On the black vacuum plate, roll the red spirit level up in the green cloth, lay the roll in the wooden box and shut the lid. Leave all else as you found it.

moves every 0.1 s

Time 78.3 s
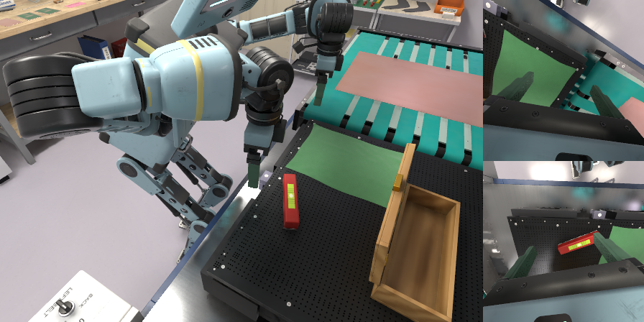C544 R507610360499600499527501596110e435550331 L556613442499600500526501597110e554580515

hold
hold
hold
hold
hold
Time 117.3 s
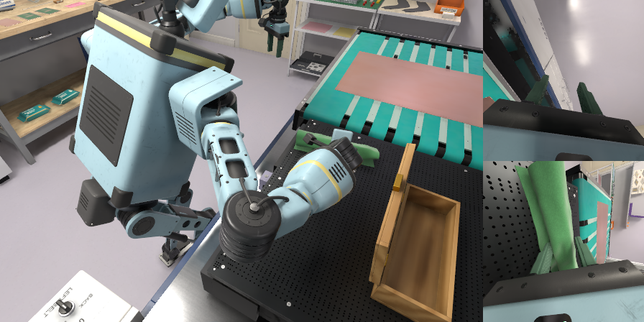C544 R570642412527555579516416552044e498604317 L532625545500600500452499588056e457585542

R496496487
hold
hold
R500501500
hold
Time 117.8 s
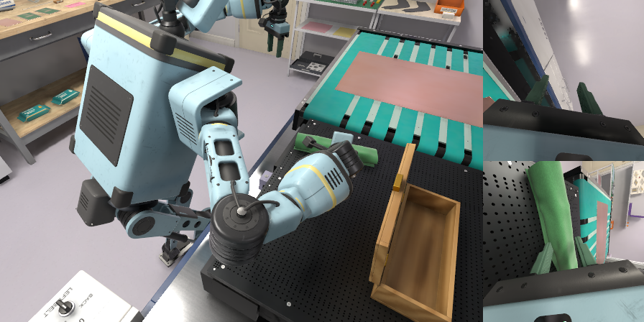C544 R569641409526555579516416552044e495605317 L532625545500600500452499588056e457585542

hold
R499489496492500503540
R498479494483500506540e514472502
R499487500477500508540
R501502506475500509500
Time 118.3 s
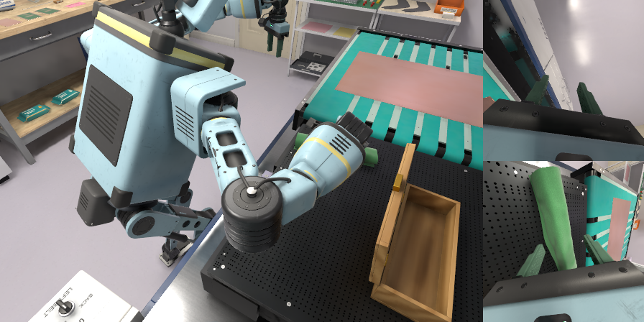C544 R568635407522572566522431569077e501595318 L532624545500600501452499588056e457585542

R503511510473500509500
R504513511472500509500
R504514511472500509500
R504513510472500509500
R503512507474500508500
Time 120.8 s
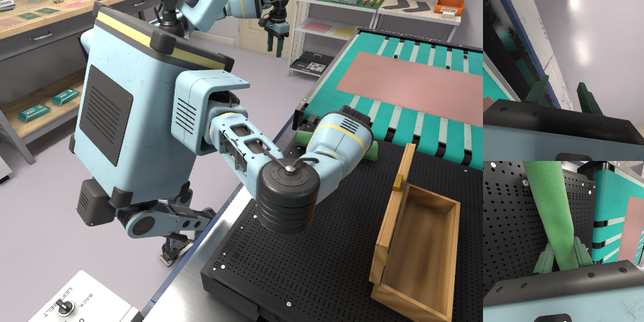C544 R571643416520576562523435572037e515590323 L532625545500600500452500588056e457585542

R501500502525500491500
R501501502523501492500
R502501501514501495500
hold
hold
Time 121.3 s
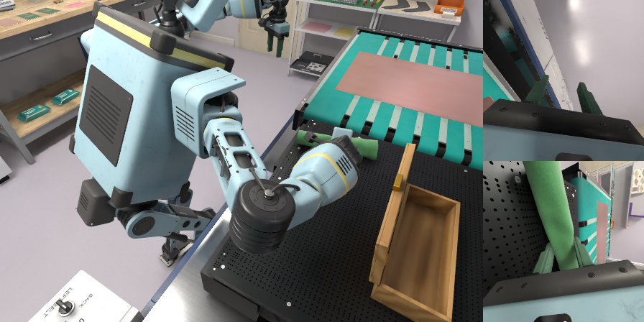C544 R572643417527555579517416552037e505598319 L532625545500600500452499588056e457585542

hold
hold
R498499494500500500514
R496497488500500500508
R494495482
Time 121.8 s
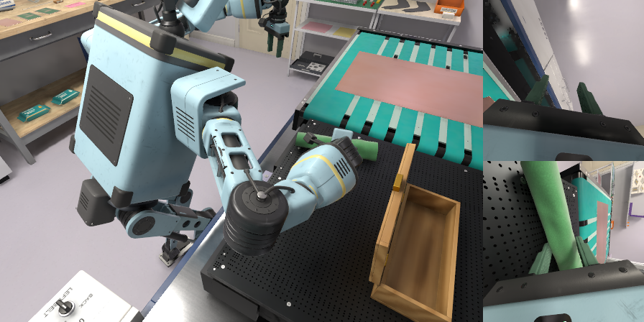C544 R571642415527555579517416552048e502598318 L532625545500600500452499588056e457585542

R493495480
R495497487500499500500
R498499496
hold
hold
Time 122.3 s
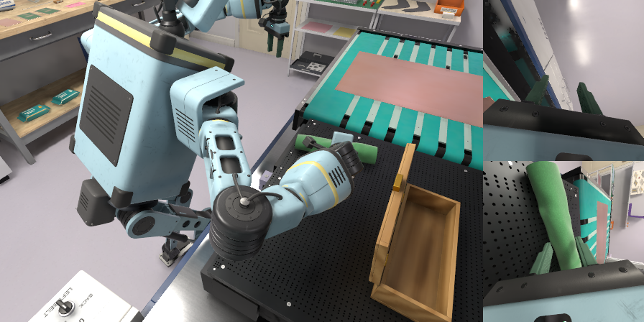C544 R569641409526555580516416552045e496600317 L532625545500600500452499588056e457585542

hold
hold
R499491496492500503540e502486500
R498483493483500506540e510470503
R499490499477500507540e524464508
R501503506475500508500
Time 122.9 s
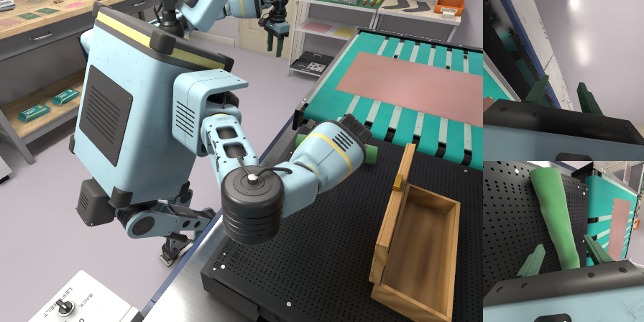C544 R568637408521575562523434572084e501590318 L532625545500600501452499588056e457585542

R503511510473500509500
R504513511472500510500
R504514511472500510500
R504513509472500509500
R503512506474500508500
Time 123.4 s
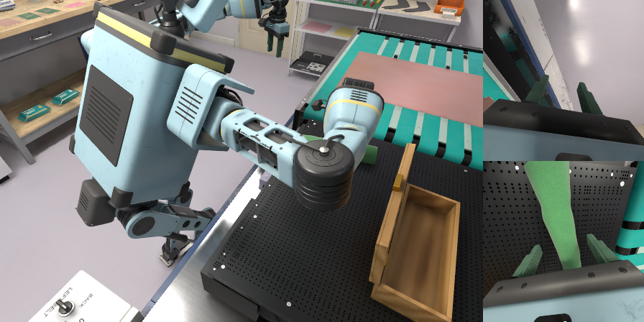C544 R570643413505599516530483594088e531588333 L532625545500600501452499588056e457585542

R501509504478500507500
R500505502487500504500
hold
hold
hold
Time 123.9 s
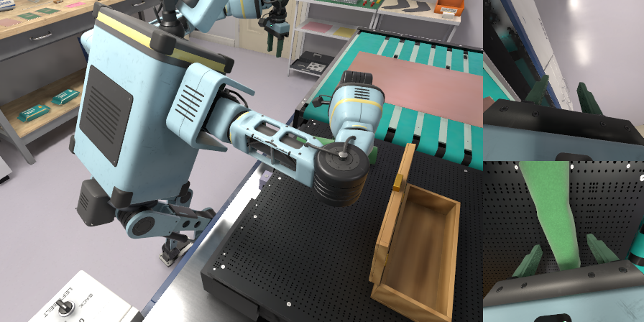C544 R570645414500600500531500595088e543598342 L532625545500600501452499588056e457585542

hold
R500500500500500500460
R500500500500500500460
R500500500500500500460
R500500500500500500460
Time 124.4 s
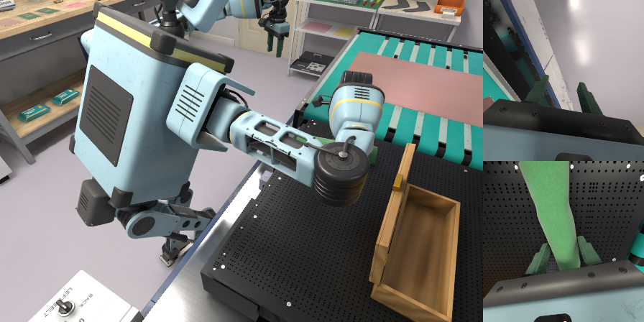C544 R571645414500600500531500595055e543598342 L532625545500600501452499588056e457585542

R500500500500500500460
R500500500500500500490
R500500500500500500490
R500500500500500500490
R500500500499500500490
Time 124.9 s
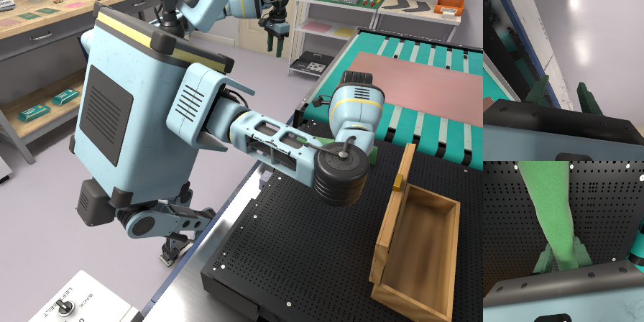C544 R571645414500600500531500595036e543598342 L532625545500600500452499588056e457585542

hold
R500500500500500500500
hold
hold
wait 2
R500486499
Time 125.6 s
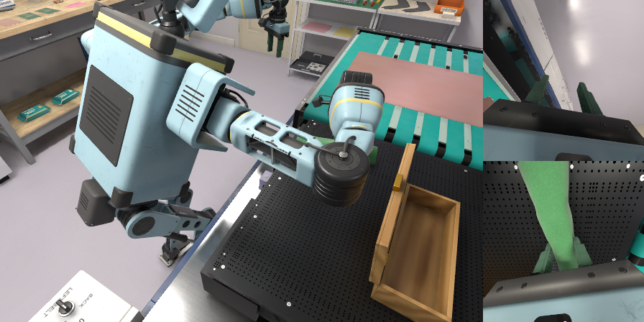C544 R571645414500600500531500595036e543598343 L532625545500600500452499588056e457585542

R500470498500499500500
R502456493501496500500
R504447486501492500500
R506446480502489500500
R507452478502488500500
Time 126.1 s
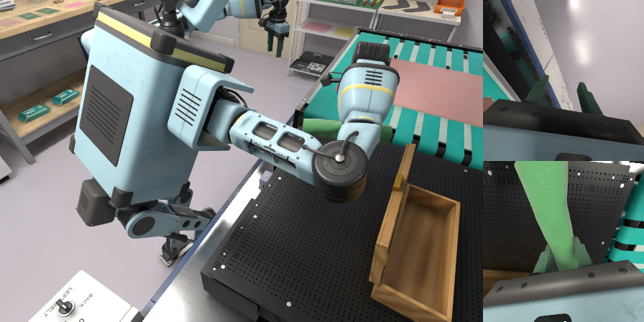C544 R572623408500600501520499598036e543596343 L532625545500600500452499588056e457585542

R505468482502491501500
R503484490e497495499
R502491495500498500500e499496500
R501491497500497499500
R501491497500497499500
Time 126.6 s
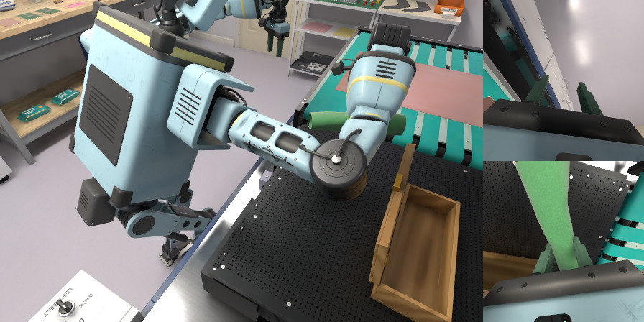C544 R574612403499600503510497599036e542594342 L532625545500600500452499588056e457585542

R501490496500498500500
R501491495500498501500e495489497
R501491496500497500500e495488497
R501490496e497491499
R501490495501498500500e496491498
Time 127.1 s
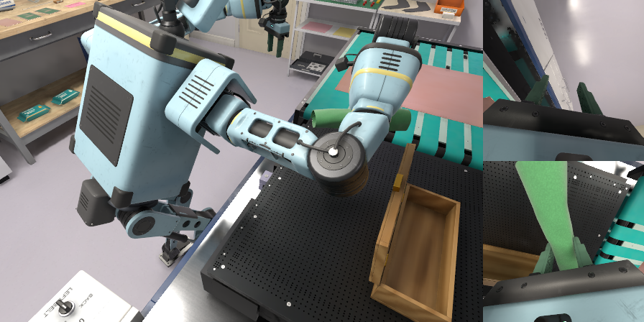C544 R575608401499600503506497600036e540589341 L532625545500600501452499588056e457585542

R501491495501497500500e496492498
R502487493500496500500e494490496
R505475483501492500500e486474494
R508463471502487501500e477460492
R510461462502485500500e473459493
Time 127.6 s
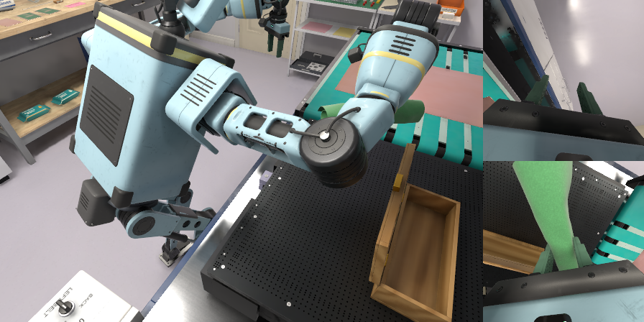C544 R577597393497600505492494600036e534578338 L532625545500600500452499588056e457585542

R512468458502484500500e474465495
R514476453502484500500e477471497
R516484450502484500500e481476499
R516492448502485500500e485479502
R516497448502486501500e489482505
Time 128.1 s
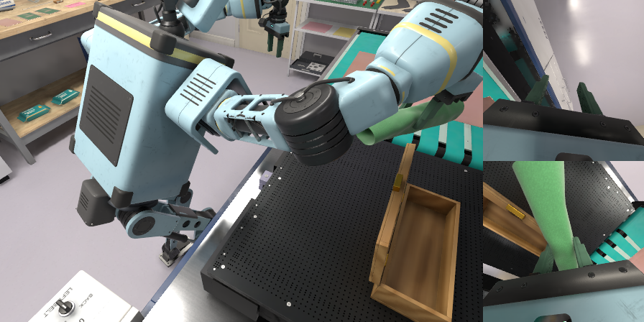C544 R584586370494599508466490594036e523563337 L532625545500600500452499588056e457585542

R516499447502486500500e497483509
R516501447502485500500e504485512
R516505447501483500500e513490515
R516511450502482500500e520496518
R513524456502482501500e522509511
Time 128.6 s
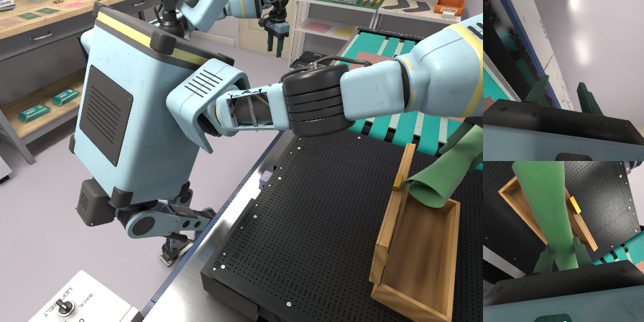C544 R594588338490599511439485577036e527557344 L532625545500600501452499588056e457585542

R510536465502482501500e518521501
R506548481502483501500e507524490
R502552494502485501500e498523485
R499544501501488501500
R499531501501492500500
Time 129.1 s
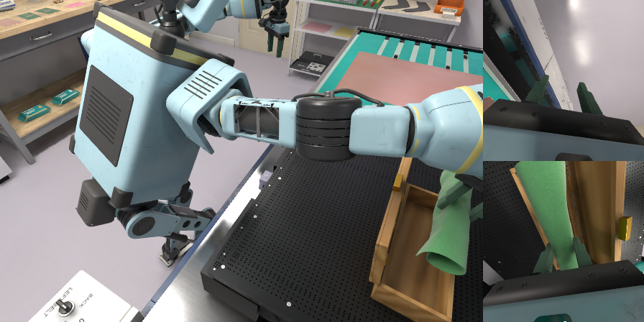C544 R597609328485598511420482558036e530568339 L532625545500600501452499588056e457585542

R499515501501496500500
hold
hold
hold
hold
R499514501
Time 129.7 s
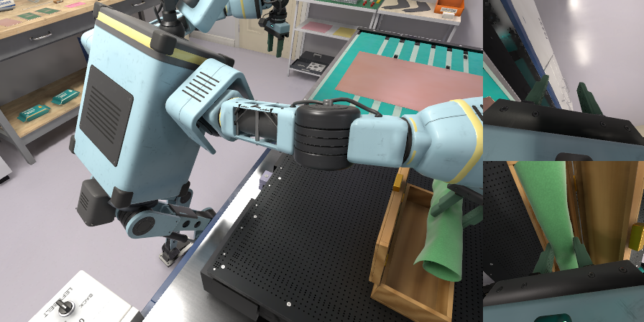C544 R596616329485598511417481553036e530570338 L532625545500600501452499588056e457585542

R497530501
R496540501
R497541501500501500500
R498537501
R499530501
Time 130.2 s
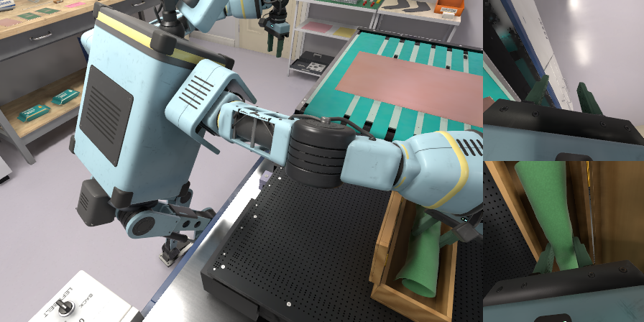C544 R595634329485598511418482554036e527576334 L532625545500600500452499588056e457585542

R499521501
R499514501
R500506500
hold
hold
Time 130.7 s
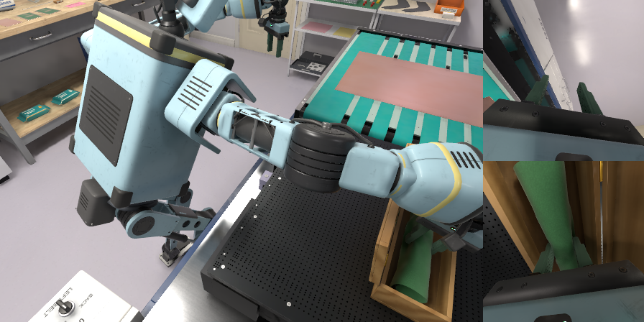C544 R595642329485598510418482554036e528578333 L532625545500600500452500588056e457585542

hold
hold
hold
R501499500
hold
hold
hold
R500499500
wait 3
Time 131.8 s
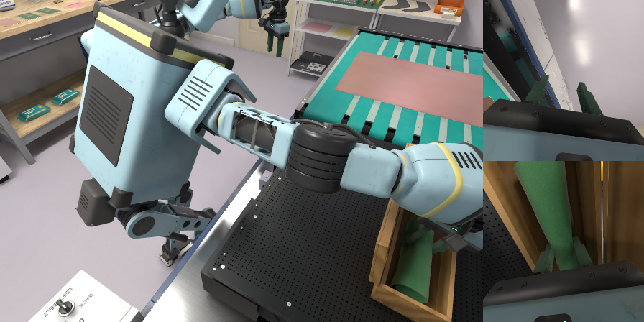C544 R595642329485598510418481554036e528578333 L532625545500600501452499588056e457585542

R500499500500500500514
R500500500500500500511
hold
hold
hold
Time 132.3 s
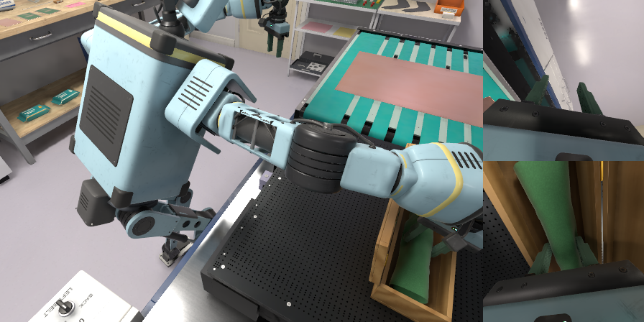C544 R595642329485598510418481554047e528578333 L532625545500600500452499588056e457585542

hold
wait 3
R502487498500500500515
R503473496500499500500
R501465497499493499500
R499465500498486498500
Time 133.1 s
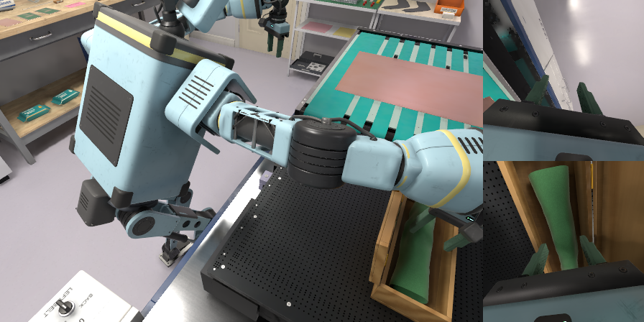C544 R596630328485599509414483548062e528576334 L532625545500600501452499588056e457585542

R495467501497479497500
R492470504497473496500
R491470505497471495500
R490471505497471495500
R490472506497471495500
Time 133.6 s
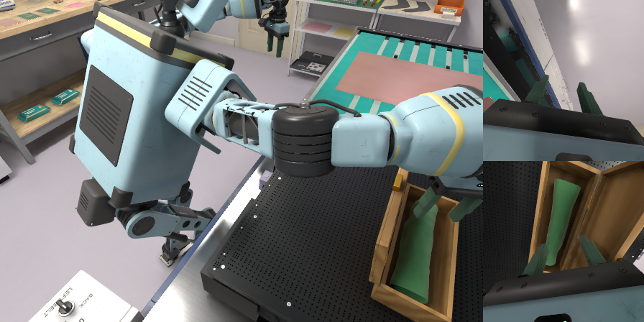C544 R592615330491600498401491506062e521568333 L532625545500600501452499588056e457585542

R489473507496471495500e480485497
R488473507496471495500e479486497
R488473508497471496500e479490496
R488475509497471496500
R487479509496471495500
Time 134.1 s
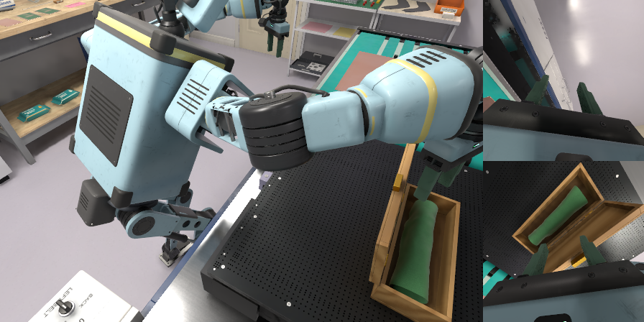C544 R585600335505599488415498448062e509562330 L532625545500600500452499588056e457585542

R484482511497471495500
R481485513497472496500
R482492513497477497500
R486497511498483497500
R493500506499491499500
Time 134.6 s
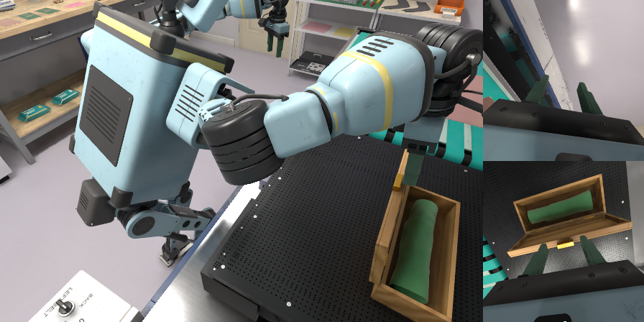C544 R577595341517598488443500418062e497564326 L532625545500600500452499588056e457585542

R498501502500497500500
hold
hold
R499511500
R498523500
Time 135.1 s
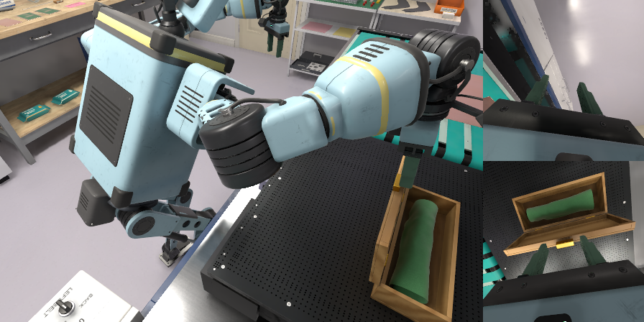C544 R576597341517598488445499416062e496565325 L532625545500600500452499588056e457585542

R498526500
R499521500
R500512500
hold
hold
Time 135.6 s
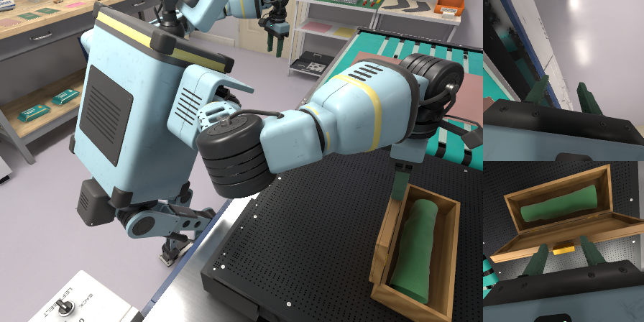C544 R576606341517598488445500416062e495568323 L532625545500600500452499588056e457585542

R500501500500499500475
hold
hold
hold
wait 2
R506499496
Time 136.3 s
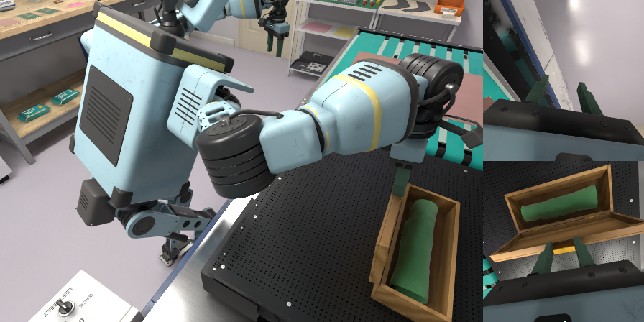C544 R576606341517598488446499416040e495568323 L532625545500600500452499588056e457585542

R512498492501501501500
R518498488
R523500484501500501500
R529503481501500501500
R532508478501500501500
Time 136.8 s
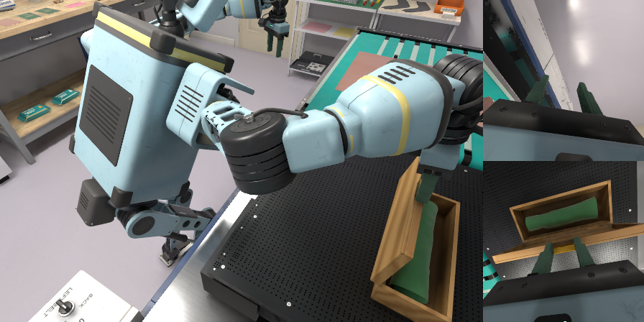C544 R586604335515598490445499416040e505568325 L532625545500600500452500588056e457585542

R534515477501500501500
R533521478502500502500
R530527479502500502500
R527531481
R524533485501500501500
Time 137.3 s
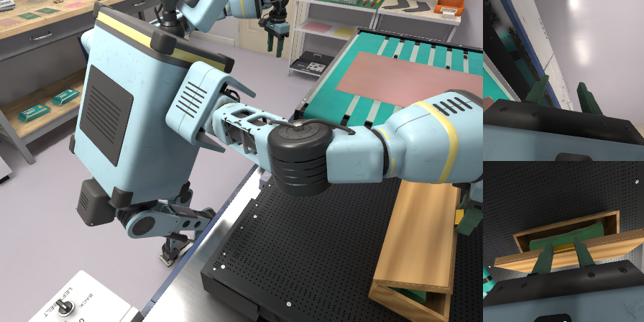C544 R602614323511599492445499416040e521575330 L532625545500600501452499588056e457585542

R520532488501500502500
R514529491501500501500
R510524494501500500500
R507518496
R505515497501500500500
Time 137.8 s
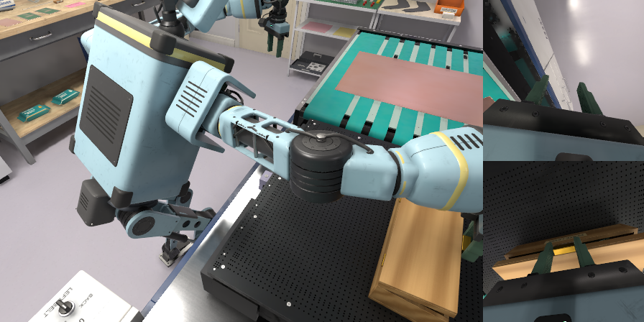C544 R609627319508600494445499416040e529582333 L532625545500600500452499588056e457585542

R503512498
R502509499500500500500
R502506500
R502505500
R501504500
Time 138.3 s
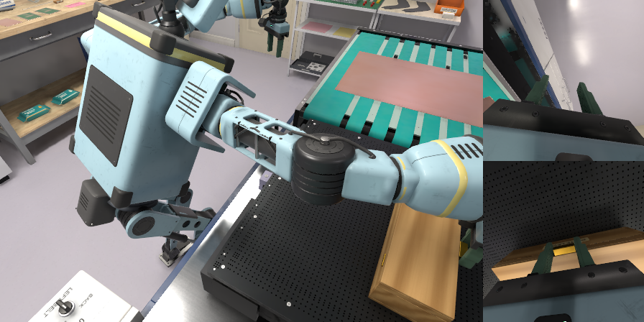C544 R610633318507600494445499416040e530584333 L532625545500600501452499588056e457585542

R501504500
R501504500
R501505500
R501506500501500501500
R501506500
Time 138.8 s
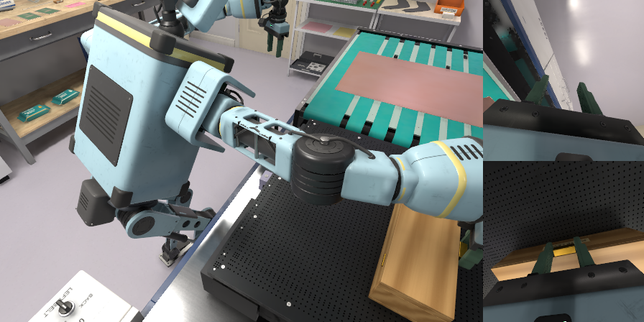C544 R610634318507600495445500416040e530584333 L532625545500600500452500588056e457585542

hold
hold
R501503500
hold
R501501500
hold
hold
hold
R500500500
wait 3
R501500500500500500522
